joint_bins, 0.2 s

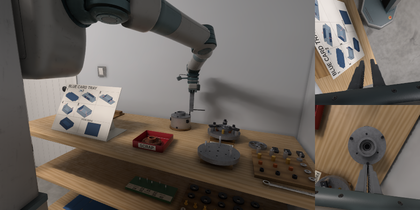R joints 82 35 -107 50 -81 69 -82, 755 -408 120, 0 0 -100, 99 11 0, 4. L joints 102 72 -90 133 100 -96 129, 425 360 368, 0 0 -100, -93 37 0, 19. Torso joints 901. Base. Camera -370 -477 390, 95 24 -21, 25 -97 1

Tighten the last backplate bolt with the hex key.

129 129 126 131 128 127 201 0 128 128 128 128 128 128 128 37 128 128 128 128
